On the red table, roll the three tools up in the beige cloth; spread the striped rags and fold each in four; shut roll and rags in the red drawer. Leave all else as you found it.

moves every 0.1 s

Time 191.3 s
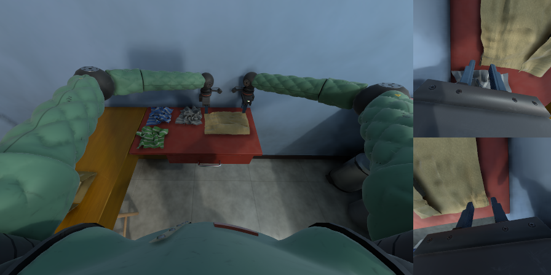C552 R562661435500600498503502600038e638570340 L499660433500600500497500400032e398567364 E500552

R500513500 L499515499
R499513499 L499514499
R499510499 L500511499
R499506499 L499508499
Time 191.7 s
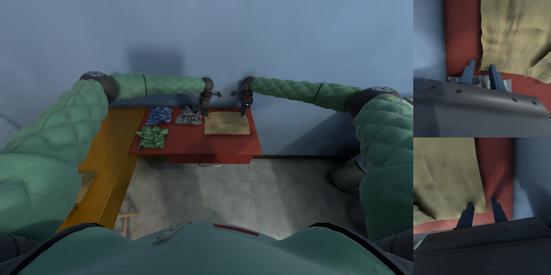C552 R562667435500600498503502600038e637574340 L499666433500600500497500400032e399571364 E500552

Re490502507 L499504498
R499500499
hold
L500499499
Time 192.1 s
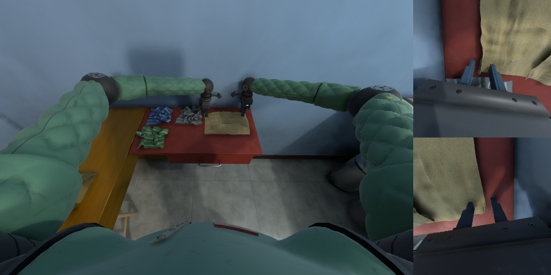C552 R562668435500600498503502600038e637573340 L499667433500600500497500400032e399572364 E500552

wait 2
R499499499 L499500499
R499500499
R499501499
R499501498500500499493 L500501499
R499501497
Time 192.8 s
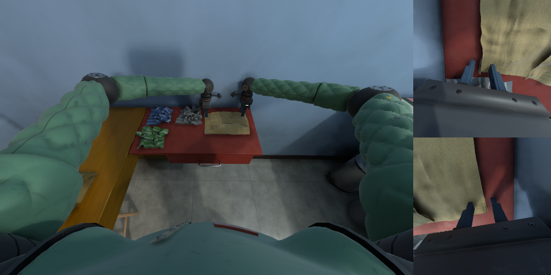C552 R562668435500600498503502600037e636573341 L499668434500600500497500400032e399573364 E500552

R499501496500500500488 L499501499
R500501495501500500500
R500501495502500500494
R500500494504500500500
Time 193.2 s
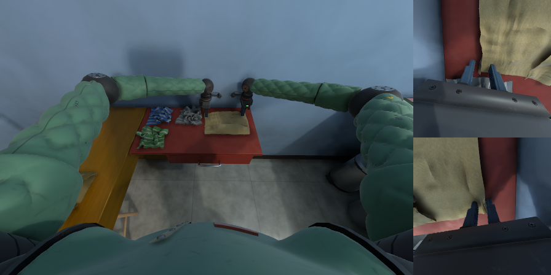C552 R562668434500600499503501600019e638573340 L499668434500600500497500400032e400573364 E500552

R499500495505500500496
R500500495507500500500
R500500496509499500500
R500501497510500500500 L499500499
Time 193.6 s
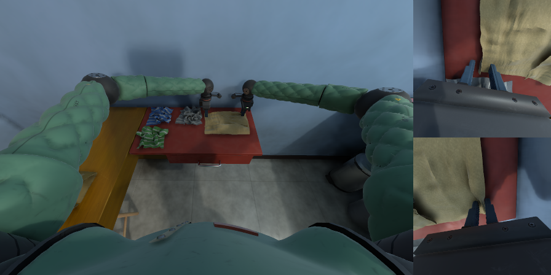C552 R562667433500600508502492600015e642572337 L499667434500600499497499400032e400573364 E500552

R499501497509500500500
R499502495506500500500
R499503494503500500493 L499501499500500500468
R499503495501500500493
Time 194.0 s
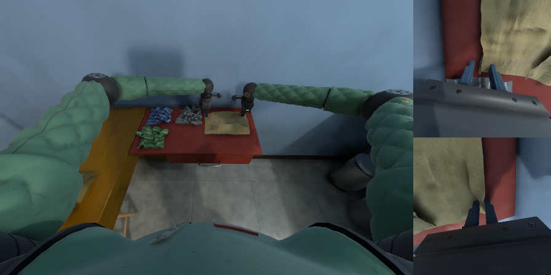C551 R562667432500598517502483598014e645573335 L499668434500600499497499400031e400573365 E500552

R500502496500500500493
R500501498500500500495
hold
R500501499
hold
L499500499
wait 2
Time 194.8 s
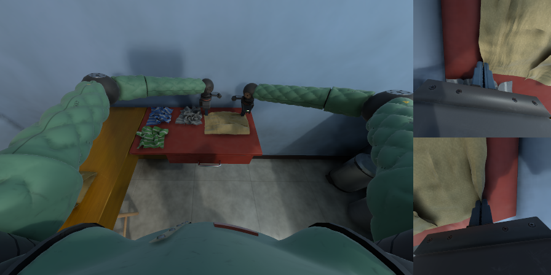C551 R562667431500599517502483598002e645573334 L499667434500600499497499400002e400573365 E500552

R500496498 L499495498504500500500
R500490498501500499500 L499490498507500500500
R500481497502500499500 L498481496511500500500
R499474495503500500500 L498475494514500499500
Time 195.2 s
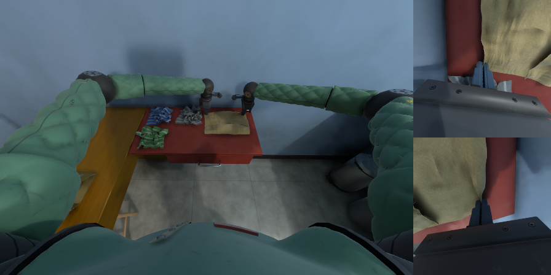C552 R562664430501598518502482598002e646571333 L499664433500600508497508400002e396570363 E500552

R499473493504500500500 L498472492514500499500
R499474492505500500500 L499474490512500500500e492485499
R500475491506500500500 L500475489509500500500
R500475490506500500500e507490495 L500476489507500500500
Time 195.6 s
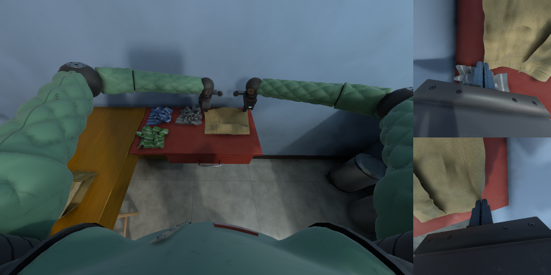C552 R562654428501597525502475597002e651567330 L499654430501597525497525403002e389562362 E500552

R498477487506500500500e507493494 L499477488507500500500
R498477485507500500500e508494493 L498478486507500500500
R498479482508500500500 L499480483507500500500
R499481481508500500500 L499482482508500500500
